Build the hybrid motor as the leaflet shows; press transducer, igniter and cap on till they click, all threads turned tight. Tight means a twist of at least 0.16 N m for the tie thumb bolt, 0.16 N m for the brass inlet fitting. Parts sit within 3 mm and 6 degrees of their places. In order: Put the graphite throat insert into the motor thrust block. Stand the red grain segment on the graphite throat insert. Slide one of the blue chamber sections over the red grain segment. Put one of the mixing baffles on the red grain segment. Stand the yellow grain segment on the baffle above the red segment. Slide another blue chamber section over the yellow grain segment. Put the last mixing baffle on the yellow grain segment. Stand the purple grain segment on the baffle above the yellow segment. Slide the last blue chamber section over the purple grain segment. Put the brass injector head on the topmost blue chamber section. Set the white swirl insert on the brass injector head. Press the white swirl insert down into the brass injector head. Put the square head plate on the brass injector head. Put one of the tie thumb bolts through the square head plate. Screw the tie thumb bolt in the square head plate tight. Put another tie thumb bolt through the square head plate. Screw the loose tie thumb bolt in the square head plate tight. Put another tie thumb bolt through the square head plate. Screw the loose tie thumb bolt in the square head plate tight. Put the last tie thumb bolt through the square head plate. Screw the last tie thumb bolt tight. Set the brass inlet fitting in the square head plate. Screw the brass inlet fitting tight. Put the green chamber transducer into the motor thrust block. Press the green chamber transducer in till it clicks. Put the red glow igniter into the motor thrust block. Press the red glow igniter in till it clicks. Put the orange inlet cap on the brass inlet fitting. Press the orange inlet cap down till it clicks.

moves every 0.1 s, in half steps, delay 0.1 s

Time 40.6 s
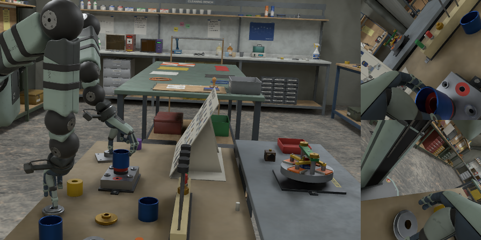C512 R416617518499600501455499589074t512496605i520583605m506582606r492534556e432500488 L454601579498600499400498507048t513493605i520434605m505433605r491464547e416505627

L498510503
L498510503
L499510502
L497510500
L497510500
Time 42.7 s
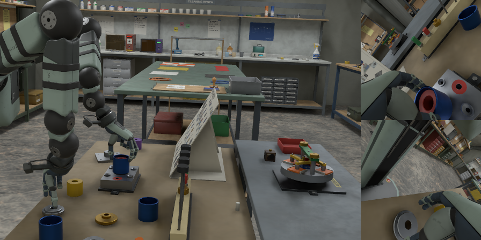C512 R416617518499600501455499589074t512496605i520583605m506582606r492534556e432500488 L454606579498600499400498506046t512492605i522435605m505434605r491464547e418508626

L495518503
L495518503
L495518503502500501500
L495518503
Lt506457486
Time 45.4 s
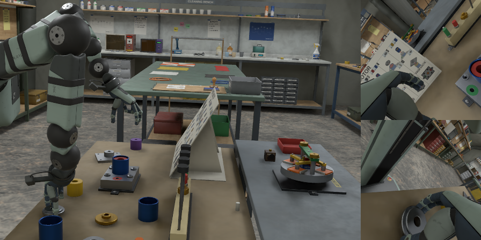C512 R417624518499600501455499589051t513505605i520568605m505568605r492534553e436508487 L453583613499600500400499507070t512502604i520420605m506420605r491466555e394496660

Rr500500498 L495536565e476544550
R499486502 L496536538
R502474504t500516499r500500498 L498530516
R509464517 L499514504501502498500
R516462531 L497504500
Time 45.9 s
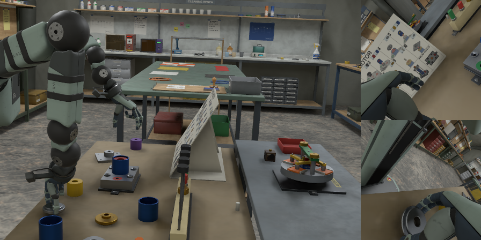C512 R417622518499600501455499589051t513504605i520568605m505568605r492534550e435506488 L452590627499600500400499507070t512502604i520420605m506420605r491466555e388505672

R522464540r500501498 L497500500500500500500
R525468545
R527472547
R527474547
R526476548501502498500r500501499
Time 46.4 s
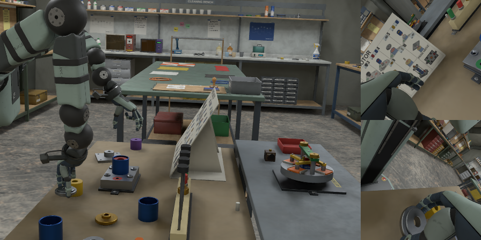C512 R423614527499600501455499589051t513504605i520568605m505568605r492535548e433498494 L452592627499600500400499507070t512502604i520420605m506420605r491466555e388505672

R526476548501504498500
R526478548500514500500
R527478547500528500500
R528480548501536498500
R527480550501536498500
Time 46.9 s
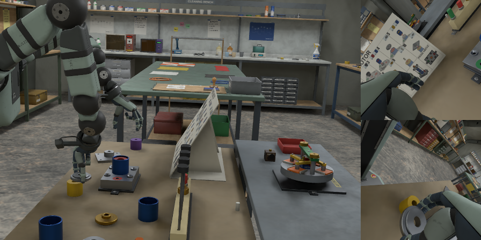C512 R430608540499600501462499592051t513504605i520568605m505568605r492536547e432494500 L452592627499600500400499507070t512502604i520420605m506420605r491466555e388505672

R526480548500536500500
R527482550500536500500
R527482550500536500500
R527482550500536500500
R527484550500538500500
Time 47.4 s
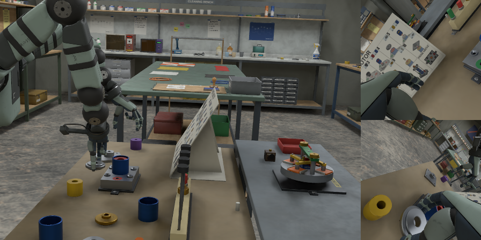C512 R439602555499600501497499600051t513504605i520568605m505568605r492536547e431491504 L452592627499600500400499507070t512502604i520420605m506420605r491466555e388505672

R527486550501538498500
R527486550501536498500
R529486551500536500500
R529490551500536500500
R527492550500536500500
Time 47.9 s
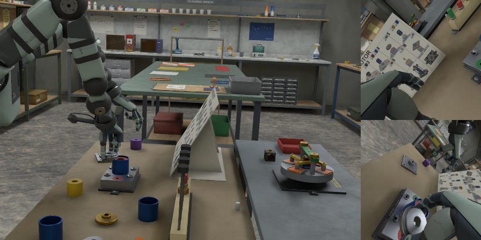C512 R446599567500600501527499596051t513504605i520568605m505568605r492536547e429489515 L452592627499600500400499507070t512502604i520420605m506420605r491466555e388505672

R524498544500536500500
R520502536500536500500
R513508523501534498500
R506508512501530498500
R500506503500518500500
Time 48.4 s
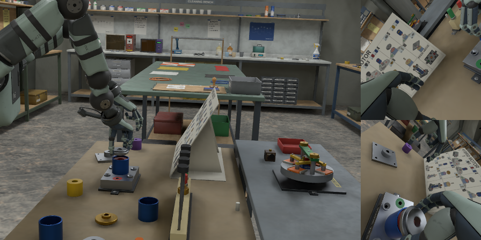C512 R453599578499600500557500582051t513504605i520568605m505568605r492536547e427488528 L452592627499600500400499507070t512502604i520420605m506420605r491466555e388505672

hold
hold
hold
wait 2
R498498496 L498498496
L499498494
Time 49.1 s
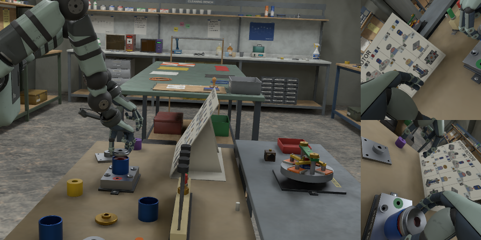C512 R454600579499600501565500576051t513504605i520568605m505568605r492536547e426489531 L452592627499600500400499507070t512502604i520420605m506420605r491466555e388505672

hold
hold
hold
R498500499
R500502500
R500504503
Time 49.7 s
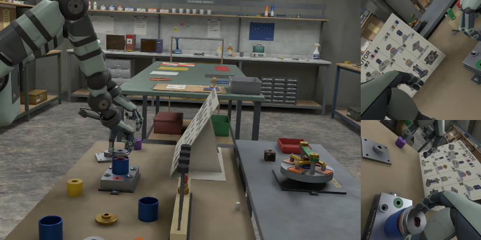C512 R454600579499600501565500576051t513504605i520568605m505568605r492536547e426489531 L452592627499600500400499507070t512502604i520420605m506420605r491466555e388505672

R500504503
R499504502
R499506502
R498508499
R498508499
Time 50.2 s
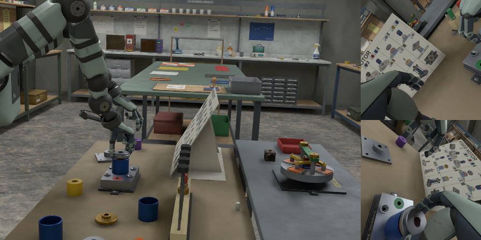C512 R454602580499600500565500576051t513504605i520568605m505568605r492536547e427490532 L452592627499600500400499507070t512502604i520420605m506420605r491466555e388505672

R497508498
R497506498
R500504497498500499500
hold
hold
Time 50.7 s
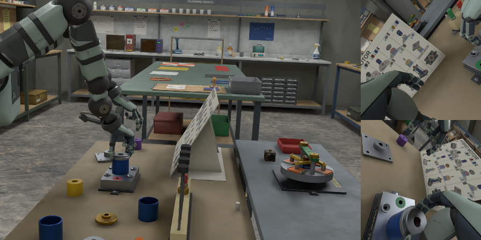C512 R454604580500600500565500576051t513504605i520567605m505568605r492536547e428492533 L452592627499600500400499507070t512502604i520420605m506420605r491466555e388505672

hold
Rt499513500i500495500m500494499
R498498496t500504500i500498500m500498500
Rt500499500i500501500m500501500
R498496499
R498486499t500499500i500501500m500501500
R498476499i500501500m500501500
R497476498t500497500i500503500m500503500
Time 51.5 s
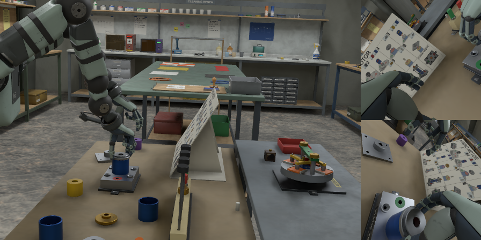C512 R454603580500600500565500576055t513502604i520569605m505569605r492536547e427491533 L452592627499600500400499507070t512502604i520420605m506420605r491466555e388505672

R497480498t500495500i500509500m500509500r500499503
R498488499t500496500i500509500r500499504
Rt500499500r500499504
Rt500502500r500499505
Rr500499505
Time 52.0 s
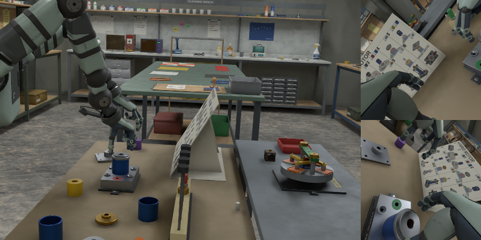C512 R454599580500600500566500576067t513498604i520577605m506577605r492535550e425488532 L452592627499600500400499507070t512502604i520420605m506420605r491466555e388505672

Ri500498500m500498500
R497498495t500504500i500495500m500494500
R493498492t500507500i500491500m500491500
R495498493t500510500i500490500m500489500
Rt500511500i500489500m500489500
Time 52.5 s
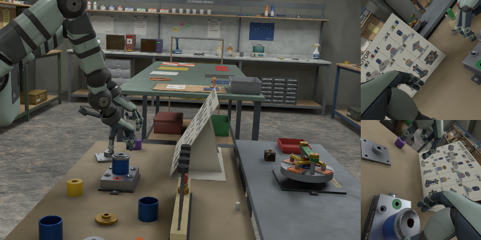C512 R454599579500600500565500576059t513502605i520574605m505573605r492534555e425488531 L452592627499600500400499507070t512502604i520420605m506420605r491466555e388505672

Rt500511500i500489500m500489500
Rt500511500i500488500m500489500
Rt500510500i500489500m500490500
Rt500510500i500495500m500495500
Rt500501500m500499500
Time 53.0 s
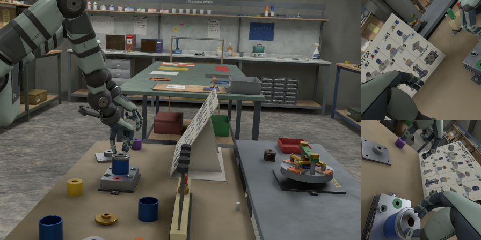C512 R454599579500600500565500576026t513518605i520557606m505557605r492534555e425487531 L452592627499600500400499507070t512502604i520420605m506420605r491466555e388505672

Rt500505499i499495499m500496499
Rt500501500i500498500m500498500
Rt500504500
Rt500507498i500497499m500497499
Rt500501500i500501500m499500500
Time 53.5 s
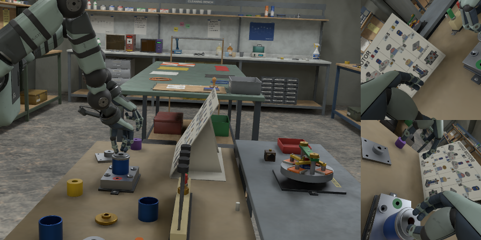C512 R454599579500600500565500576016t513524604i520552605m505553605r492534555e425487531 L452592627499600500400499507070t512502604i520420605m506420605r491466555e388505672

Rt500501500i500501500m500501500
hold
hold
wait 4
R500504497
R498510496
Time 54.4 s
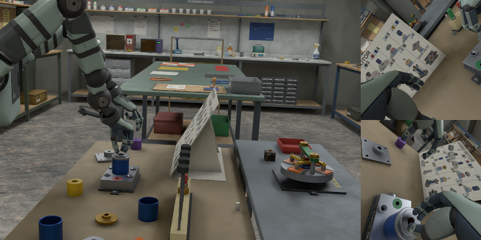C512 R454599579500600500565500576014t513527604i520553605m505553605r492534555e425487531 L452592627499600500400499507070t512502604i520420605m506420605r491466555e388505672

R497514498
R497512498501500498500
R497516495
R497522495t500499500
R497526495
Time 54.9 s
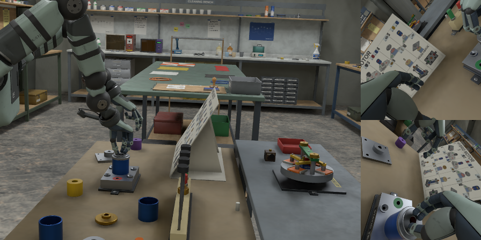C512 R454600579501600501565499576014t513527604i520553605m505553605r492534555e426489532 L452592627499600500400499507070t512502604i520420605m506420605r491466555e388505672

R497528495
Rt501507499i499497499m500497499r500500499
Rt502515496i499493498m499493497r500500498
Rt502520493i499491497m499491496
Rr500500498
Rt502510497m500497499r500500498
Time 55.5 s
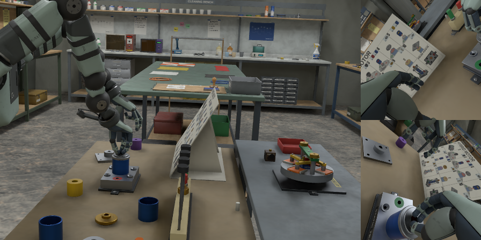C512 R453601579501600501565499576000t513535601i519547603m505547602r492534554e427490532 L452592627499600500400499507070t512502604i520420605m506420605r491466555e388505671

R493516489t500485504i501513505m501510504r500500502 L497498495t500496501i500501500m500501500
R493496489t500482505i502520506m501514505r500500503 L488498473500506500500
R494472488499502502500t500480503i502526505m501519504 L481498447500512500500t500491501i500503500m500503500r500500499
R501444483499504502500t500477503i501528502m500518502 L471500421500516500500t500499500r501500500
R510426472500504500500t500484500i500514499m500513500 L462502403501516498500t500497500
